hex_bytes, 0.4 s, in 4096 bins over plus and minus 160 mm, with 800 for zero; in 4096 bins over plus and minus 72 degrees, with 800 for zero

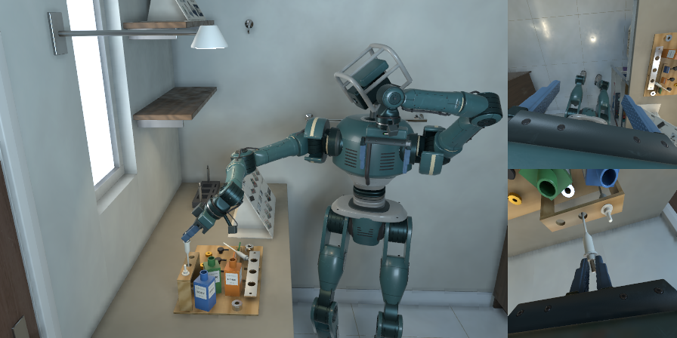R -221 652 1201, -71 71 4, -8 -2 -100, 12. L 378 422 1191, 0 100 0, -94 0 35, 110. Base. Camera 1683, 0 34 94, 100 1 0

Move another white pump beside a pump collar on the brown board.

8CE7F88CE800800800FFF800800800800800800000800800800
